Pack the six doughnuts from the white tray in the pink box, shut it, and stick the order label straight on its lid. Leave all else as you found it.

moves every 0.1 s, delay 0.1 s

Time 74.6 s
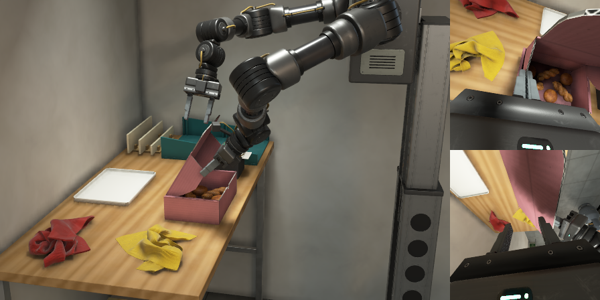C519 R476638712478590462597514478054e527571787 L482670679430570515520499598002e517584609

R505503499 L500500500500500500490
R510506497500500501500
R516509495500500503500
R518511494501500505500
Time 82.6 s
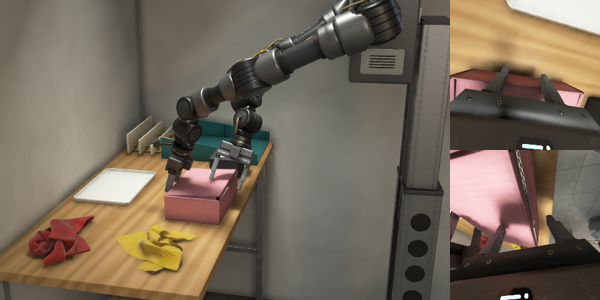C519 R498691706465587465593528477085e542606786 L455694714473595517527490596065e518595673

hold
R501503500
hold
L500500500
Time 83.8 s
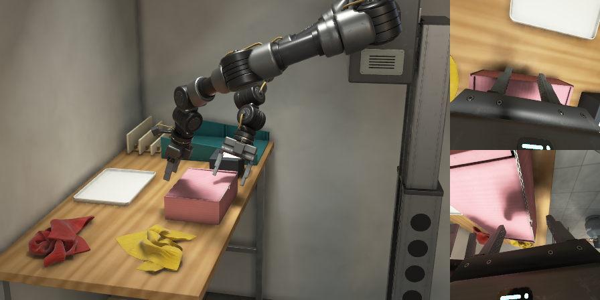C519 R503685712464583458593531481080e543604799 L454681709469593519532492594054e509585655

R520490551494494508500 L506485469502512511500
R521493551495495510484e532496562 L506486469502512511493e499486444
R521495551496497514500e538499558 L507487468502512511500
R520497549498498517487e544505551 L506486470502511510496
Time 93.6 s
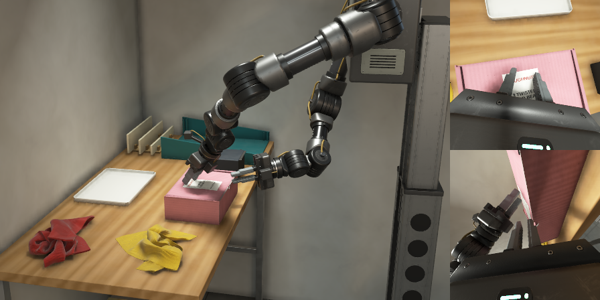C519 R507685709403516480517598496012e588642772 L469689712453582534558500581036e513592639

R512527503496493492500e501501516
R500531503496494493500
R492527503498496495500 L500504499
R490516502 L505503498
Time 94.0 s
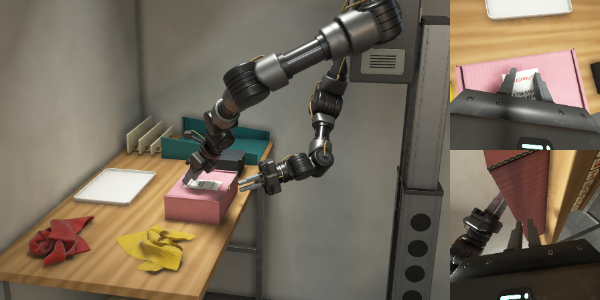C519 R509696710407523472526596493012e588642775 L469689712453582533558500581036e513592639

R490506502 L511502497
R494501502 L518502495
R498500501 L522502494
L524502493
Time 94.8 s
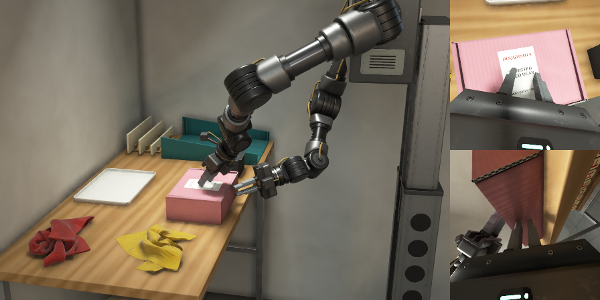C519 R507698711407524471527596494012e587642775 L484689708453581534558500581036e514593631

L523502495
L519502495
L514502496
hold
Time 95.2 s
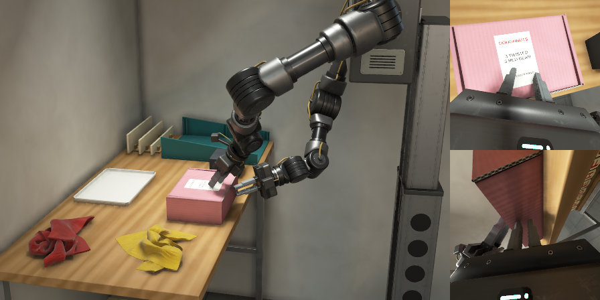C519 R507698711407524471527596494012e587642775 L492689706453582534558500581036e515594628

L503501499
hold
hold
hold
R506498500 L500492500
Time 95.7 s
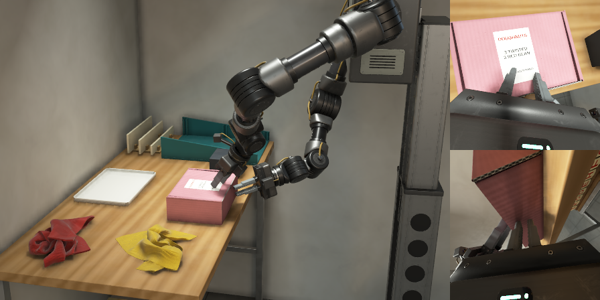C519 R507698711407524471527596494012e587642775 L493689706453582533558500581036e515594628

R514495502500500500508 L500481498500500500503
R523490508 L499470489500500500500
R527484516500500500521 L500467476500500500508
R526479524 L501467464
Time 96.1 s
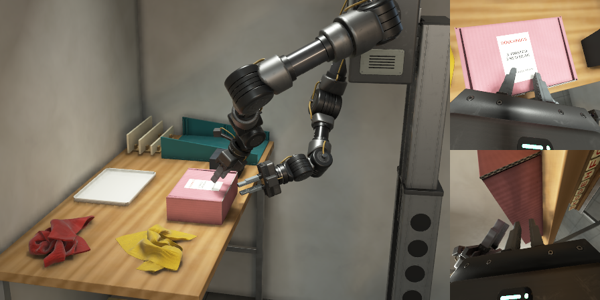C519 R513695713407524471527596494027e590643783 L493681703453582533558500581043e514588621

R522477528500500501507e503495541 L502471456500500500504e506471455
R517480526 L502473451
R512486519 L501474453
R507492510 L502479461
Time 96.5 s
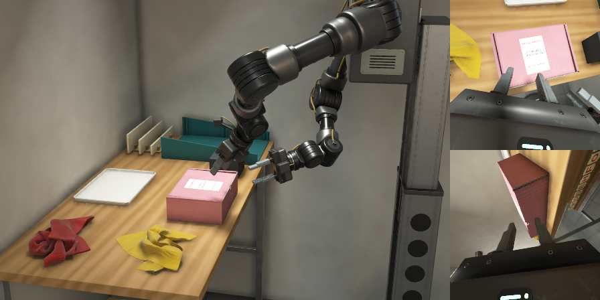C519 R522687723407524471527596494040e592641797 L494669685453582533558500581048e519577602

L502484472
L501491485
L499497495500500500503
hold
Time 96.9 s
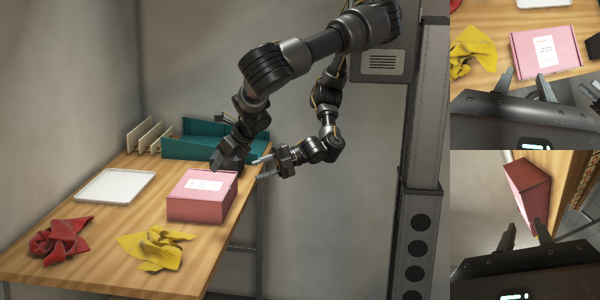C519 R523685725407523471526596494040e592641798 L494663674453582534558500581048e523573594

hold
hold
hold
hold
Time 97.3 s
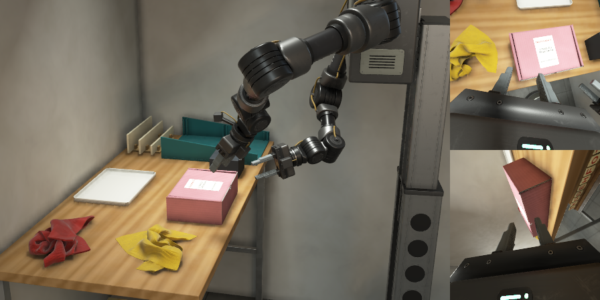C519 R523685725407523471526596494040e592641798 L494663675453582534558500581051e522573594

hold
hold
hold
hold
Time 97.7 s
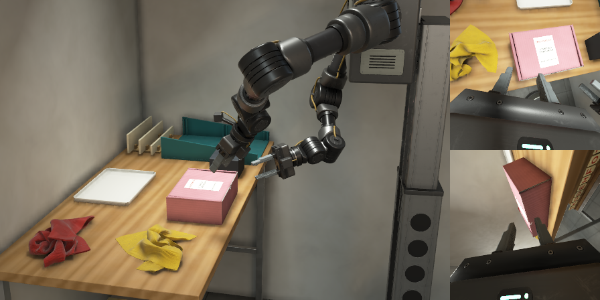C519 R523685725407523471526596494040e592641798 L494663675453582534558500581051e522573594

hold
hold
hold
hold
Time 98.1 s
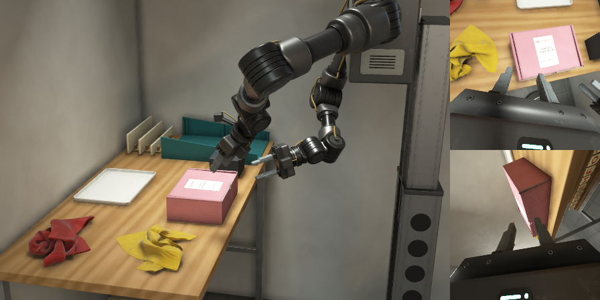C519 R523685725407523471526596494040e592641798 L494663675453582534558500581051e522573594

hold
hold
hold
hold
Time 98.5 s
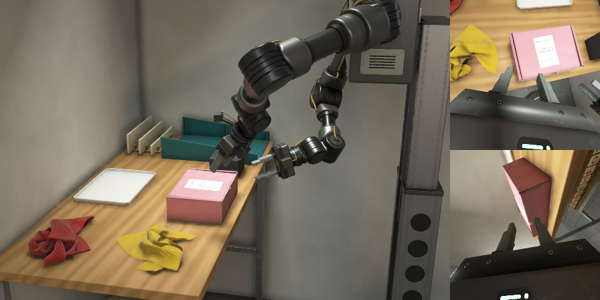C519 R523685725407523471526596494040e592641798 L494663675453582534558500581051e522573594

done
